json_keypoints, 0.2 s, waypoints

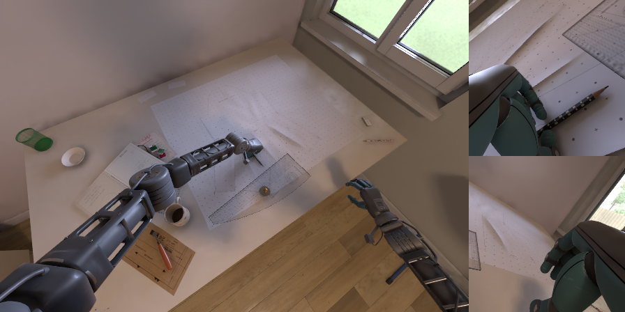R 498 -413 856, 49 18 -85, 80 29 52, 36, tips 15 21 124, 21 73 125, 4 72 125, -12 73 122. L 633 -1 747, -1 0 -100, -71 71 1, 7, tips 17 -31 106, 18 -63 108, 6 -43 74, -10 -40 66. Base. Head 12 64. Camera 221 13 1557, 43 9 -90, 21 -98 0
{"right": {"points": [438.5, -434.8, 958.1, 475.1, -421.2, 841.2, 520.0, -404.8, 870.7], "thumb": [15.2, 21.4, 124.1], "index": [21.1, 72.7, 125.1], "middle": [3.8, 72.4, 125.1], "ring": [-12.3, 72.8, 121.9]}, "left": {"points": [633.7, -1.1, 867.3, 623.3, 9.0, 747.4, 642.7, -10.3, 747.2], "thumb": [17.4, -30.7, 106.5], "index": [17.7, -63.0, 107.7], "middle": [6.5, -43.1, 73.8], "ring": [-9.9, -40.2, 65.9]}, "base": [0.0, 0.0, 0.000], "head": [0.210, 1.117]}

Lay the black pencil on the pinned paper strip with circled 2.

{"right": {"points": [438.8, -434.9, 958.1, 475.2, -421.4, 841.1, 520.4, -404.8, 870.8], "thumb": [15.0, 21.1, 123.9], "middle": [3.8, 72.5, 125.6], "ring": [-12.3, 73.0, 121.9]}, "left": {"points": [633.9, -0.9, 867.6, 623.5, 9.2, 747.7, 642.8, -10.1, 747.6], "thumb": [17.2, -30.7, 106.4], "index": [18.4, -63.3, 107.7], "middle": [6.5, -43.3, 73.5], "ring": [-9.9, -40.2, 65.4]}}
